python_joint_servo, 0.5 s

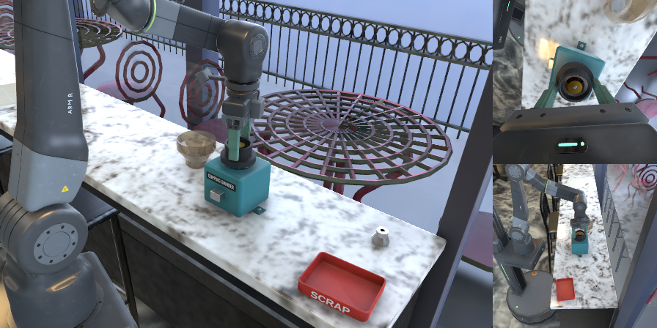R joints -13 19 91 0 70 -116, 480 30 139, 0 0 -100, 78 62 0, 69. Torso joints 504. Camera -8 -663 574, 52 70 -49, 82 -57 4
arm.servo_j([-0.225, 0.332, 1.583, 0.004, 1.227, -2.018])
arm.gripper.move(0.069)
torso.move(0.504)

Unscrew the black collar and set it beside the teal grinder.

arm.servo_j([-0.229, 0.332, 1.584, 0.001, 1.228, -0.917])
